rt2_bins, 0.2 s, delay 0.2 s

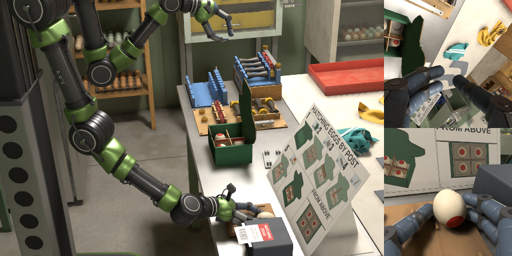R 643 -275 29, 96 -14 -25, -10 -98 16, 37, tips 0 -27 145, 12 27 146, -12 28 146. L 561 279 401, 63 -11 -77, 71 49 51, 11, tips 0 15 145, 12 -14 147, -12 -14 147. Base. Camera 505 -1558 1051, -4 87 -48, 100 2 -4

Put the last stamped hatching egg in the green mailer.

0 128 129 138 127 127 130 211 128 128 128 128 128 128 128 128 128 128 128 128 128 128 128 232 128 128 128 128 128 128 128 128 128 128 128 128
